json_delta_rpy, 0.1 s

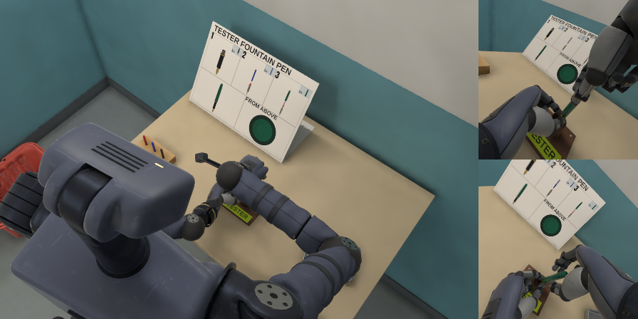R 490 7 141, -1 1 -100, 100 -8 -1, 19, tips 15 30 124, 24 63 125, 7 64 125, -10 40 66, -21 39 59. L 487 12 65, 58 -64 -50, -75 -67 0, 0, tips 15 -39 123, 16 -57 125, 7 -45 63, -10 -43 56, -22 -42 51. Base. Camera -85 -262 1274, 47 24 -85, 45 -89 0

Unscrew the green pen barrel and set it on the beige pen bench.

{"right": {"position": {"x": -0.5, "y": 0.3, "z": -0.5}, "rotation": {"roll": 0.0, "pitch": -0.1, "yaw": -10.6}, "grip": 0.16, "thumb": {"thumb_x": 0.0, "thumb_y": 2.9, "thumb_z": 0.0}, "index": {"index_x": -0.4, "index_y": -3.8, "index_z": -0.4}}}
